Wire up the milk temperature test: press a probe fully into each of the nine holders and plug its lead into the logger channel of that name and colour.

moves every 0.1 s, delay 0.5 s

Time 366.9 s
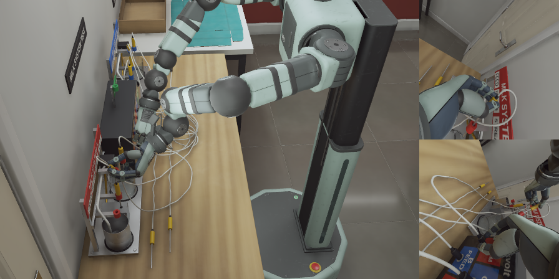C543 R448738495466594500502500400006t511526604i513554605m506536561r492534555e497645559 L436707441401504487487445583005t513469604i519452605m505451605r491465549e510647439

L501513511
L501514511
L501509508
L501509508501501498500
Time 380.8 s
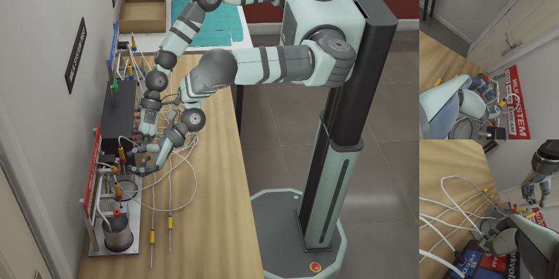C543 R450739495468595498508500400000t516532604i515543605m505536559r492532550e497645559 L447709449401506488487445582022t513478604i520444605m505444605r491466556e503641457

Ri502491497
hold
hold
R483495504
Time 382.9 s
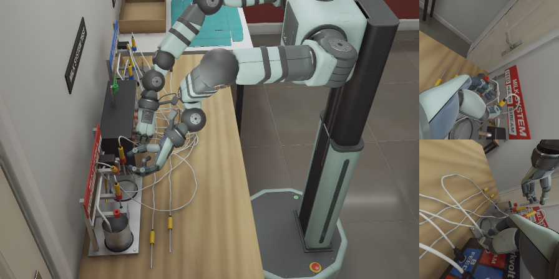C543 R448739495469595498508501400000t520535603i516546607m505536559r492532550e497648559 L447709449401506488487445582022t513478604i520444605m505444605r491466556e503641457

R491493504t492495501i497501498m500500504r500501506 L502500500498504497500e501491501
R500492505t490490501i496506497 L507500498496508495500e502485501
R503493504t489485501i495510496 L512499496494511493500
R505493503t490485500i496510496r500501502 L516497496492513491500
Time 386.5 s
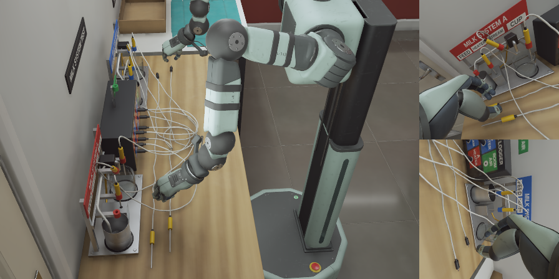C543 R464730604490588546405505470011t512522605i513556606m505536563r492534556e503615601 L471730438488597522594504535022t513478604i520444605m505444605r491466556e508622456

R500512521497503500500 L501510500494507498500
R500507513498502500500 L501506500496505499500
R501503506
L501500499499501500500
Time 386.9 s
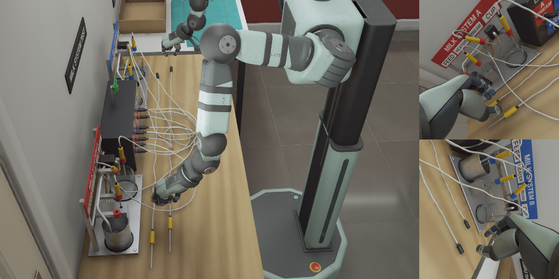C543 R462736623494592538401500486011t512522605i513556606m505536563r492534556e506622617 L471737437498600506599501514022t513478604i520444605m505444605r491466556e505628461

R501499500 L501500499
hold
hold
hold
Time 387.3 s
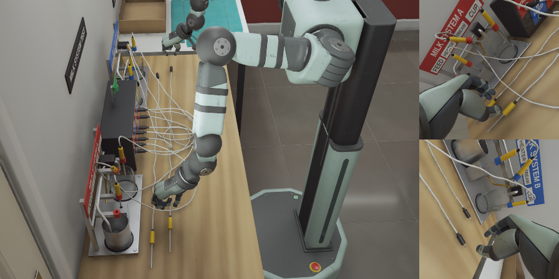C543 R461742631496594534400499490011t512522605i513556606m505536563r492534556e507627623 L471741438501600498600499504022t513478604i520444605m505444605r491466556e503632464

hold
R501499499
R501499498 L501498498
hold
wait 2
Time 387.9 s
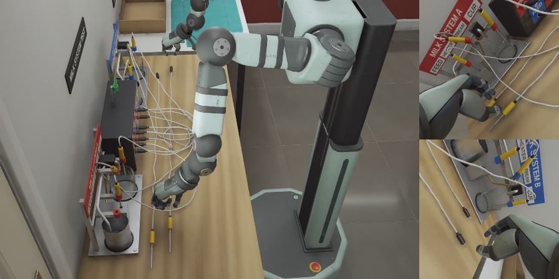C543 R461742632496594534400499490011t512522605i513556606m505536563r492534556e508628624 L470741437501600497600499504022t513478604i520444605m505444605r491466556e503632465

R500513499500501500500e496514502 L501513498
R500527499e491527500 L500527497500499500500
R499535500 L499535497
R498534499 L499534498501499500500
R500526499500501501500 L500526498
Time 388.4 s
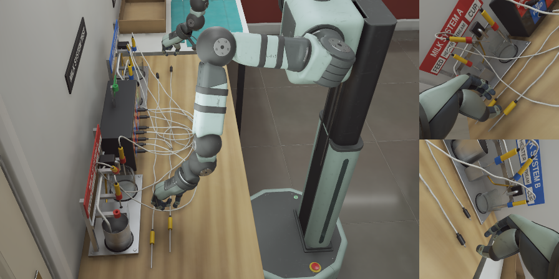C543 R461742631496594534400499490011t512522605i513556606m505536563r492534556e507628623 L470741437501600497600499504022t513478604i520444605m505444605r491466556e503632464

R501516499 L501516499
R502507499 L502507499
hold
hold
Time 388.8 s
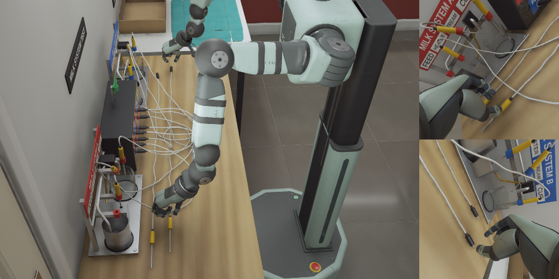C543 R461751631497594534400500491011t512522605i513556606m505536563r492534556e504637623 L470750436501600497600499505022t513478604i520444605m505444605r491466556e501640462

Rt502500500
hold
Lt500499500
R501500500t502503500i500496500 Lt501492498i500502499m500503499r500500499
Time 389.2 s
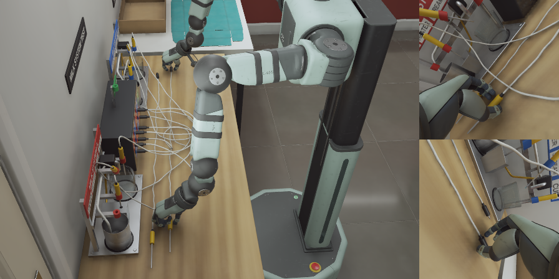C543 R460760631496594534400499492011t511522604i513556606m505536563r492534556e502645622 L470758435501600498600499505022t513478604i520444605m505444605r491466556e501647460

R501499500t501504500i500495500 Lt501485496i499506499m500506498r500500497
Ri500494500 Lt502482494i499508498m500508497
Rt501504500i501494500 Lm500507498
Rt501504500i501494500 Li500507499m500507498r500500498
Rt501504500i501493499 Lt501490497i499507498r500500498
Rt501504500 Li499508498m499507497r500500498
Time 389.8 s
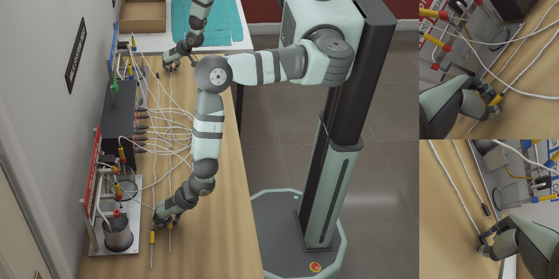C543 R460760631496594534400499492010t511523604i513555606m505536563r492534556e502645622 L470758435501600498600499505017t513474604i520445604m505445604r491466555e501648460

Rt501505498i502491497m500500499r500500499 Lt500488496m499508497r500500498
Rt501513495i502485494m500500497r500500498 Lr500500498
Rt502518493i504480491r500500497
Rt502516494i503484493m500500497 Lt501486495r500499498
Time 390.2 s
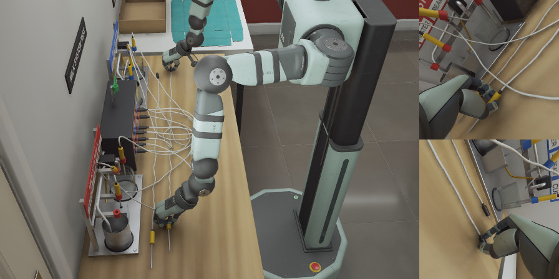C543 R460759631496594534400499492003t512528604i513550606m505536563r492534556e502645622 L470758435501600498600499505008t514468602i520447605m506448604r491466552e501648460

Rt501509497i502490496m500500497r500500498
Rt501507498i501492497r500500498
Rm500500497r500500498 Li499508498r500499498
Rt501508498r500500498
